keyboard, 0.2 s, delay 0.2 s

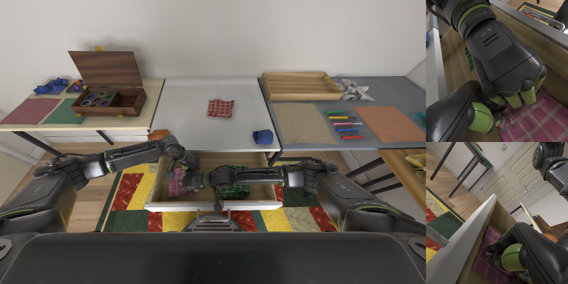R -114 660 201, -30 94 15, -95 -30 -4, 0, tips 14 39 125, 22 52 126, 3 49 127, -13 47 121, -28 49 109. L -118 657 283, -31 95 4, -95 -31 -1, 0, tips 15 -38 124, 22 -49 125, 4 -49 125, -12 -47 122, -28 -49 109. Base. Head 0 55. Camera 1362, 0 82 57, 100 0 0

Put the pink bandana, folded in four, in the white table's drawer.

R> d1 f1 s1 L> d1 f1 s2
